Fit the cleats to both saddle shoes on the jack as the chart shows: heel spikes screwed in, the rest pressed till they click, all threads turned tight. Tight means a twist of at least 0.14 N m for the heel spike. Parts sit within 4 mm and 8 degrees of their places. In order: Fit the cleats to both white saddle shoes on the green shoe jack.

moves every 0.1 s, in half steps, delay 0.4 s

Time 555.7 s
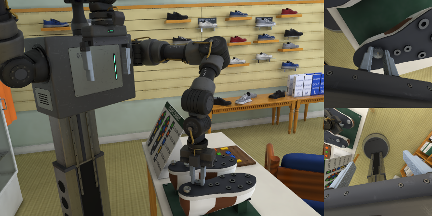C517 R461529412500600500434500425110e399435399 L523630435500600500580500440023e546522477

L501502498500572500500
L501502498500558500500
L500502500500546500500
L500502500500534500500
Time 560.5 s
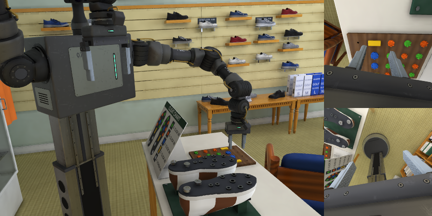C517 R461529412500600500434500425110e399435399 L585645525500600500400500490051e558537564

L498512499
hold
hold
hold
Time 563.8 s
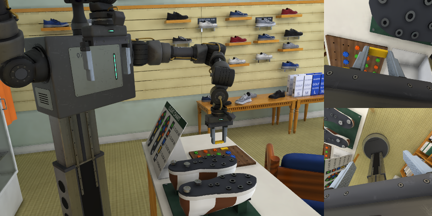C517 R461529412500600500434500425110e399435399 L551621494501600500402501482041e563527544

L458534464
L481530484
L496518495
hold
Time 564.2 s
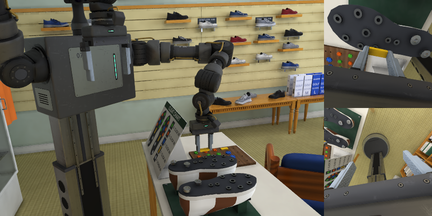C517 R461529412500600500434500425110e399435399 L533622477501600500402501483041e563528519

L499502502
hold
hold
L499502502500502500500
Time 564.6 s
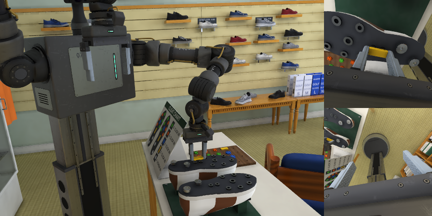C517 R461529412500600500434500425110e399435399 L529627473500600500402500482041e562531516

L501506503
L501510503500502500500
L500510500
L500508500
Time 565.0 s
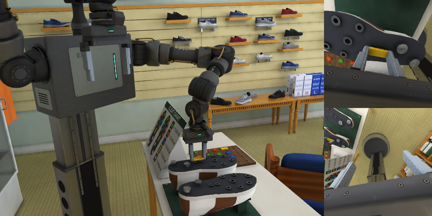C517 R461529412500600500434500425110e399435399 L529627473500600500402500483041e562532516

L500506500
L499504502
hold
hold
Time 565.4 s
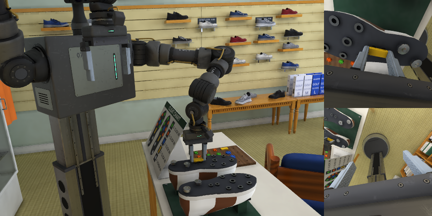C517 R461529412500600500434500425110e399435399 L529629474500600500401500484041e562533516

L500506500
L500510500
L500514500
L499518502
hold
L499516502
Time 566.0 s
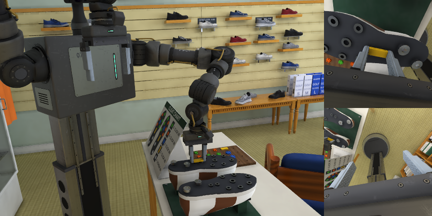C517 R461529412500600500434500425110e399435399 L529630474500600500401500484041e562533516

hold
hold
L499508502
L499502502502500501510
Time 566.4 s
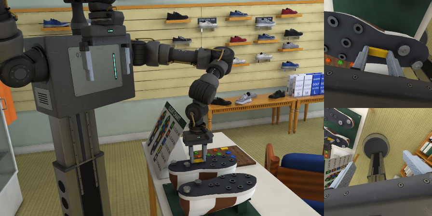C517 R461529412500600500434500425110e399435399 L529630474501600500401501484041e562534516

L499500502
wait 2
L500498500
L502486501
L504470505
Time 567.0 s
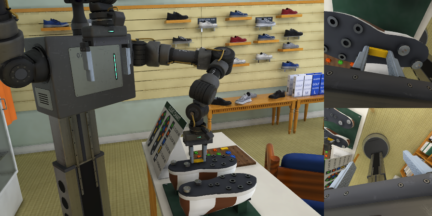C517 R461529412500600500434500425110e399435399 L529630474500600500401500484049e562534516

L520458522
L540456541
L561468565e512464599
L573486585e504476617
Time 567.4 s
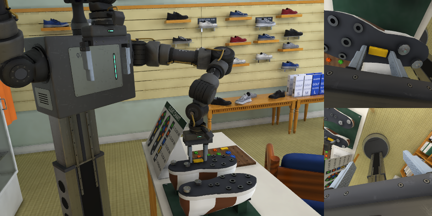C517 R461529412500600500434500425110e399435399 L529628474500600500401500484051e562531517

L579502595e497490631
L576510596500498500500e487498624
L573520599e480502616
L566524598
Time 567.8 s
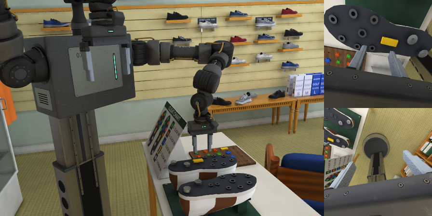C517 R461529412500600500434500425110e399435399 L538621484500600500401500484051e564525535

L562530602
L559534603500498500500
L555536606
L551536606
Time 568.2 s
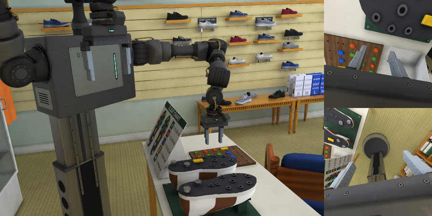C517 R461529412500600500434500425110e399435399 L554623504500600500401500483051e561525559

L547536608
L543536608
L540536609499498497500
L536540609
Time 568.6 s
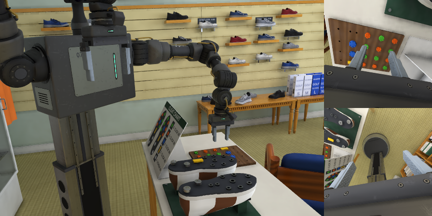C517 R461529412500600500434500425110e399435399 L566630525499600500402499482051e554528576

L531554602
L523568586
L514572555
L507564522
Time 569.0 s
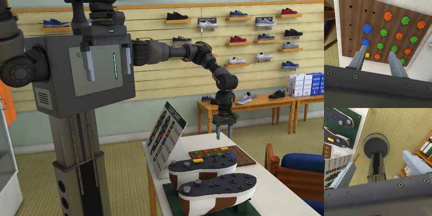C517 R461529412500600500434500425110e399435399 L576639550500600500402500481051e547529587

L501546503
L498524499
L498508499
hold
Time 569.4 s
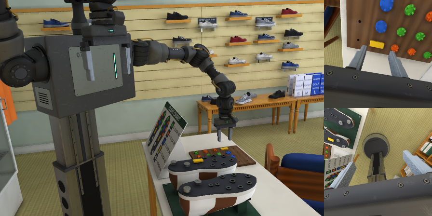C517 R461529412500600500434500425110e399435399 L579652563500600500402500481051e548535585

hold
hold
hold
L500514500
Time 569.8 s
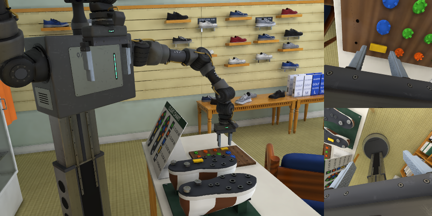C517 R461529412500600500434500425110e399435399 L579656563500600500402500481051e548536583

L500526500
L498528499
L500520500500500500460
L500510500500500500460
